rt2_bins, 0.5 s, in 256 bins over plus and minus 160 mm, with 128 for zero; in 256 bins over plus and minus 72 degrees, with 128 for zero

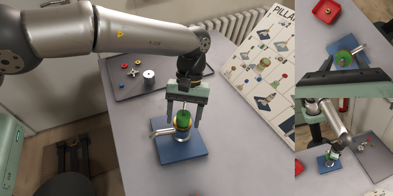R 674 -58 97, -23 -37 -90, -85 53 0, 69. Base. Camera 527 -292 530, 13 63 -76, 95 -31 -9

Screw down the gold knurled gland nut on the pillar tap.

0 127 128 128 129 128 234 95 128 128 128
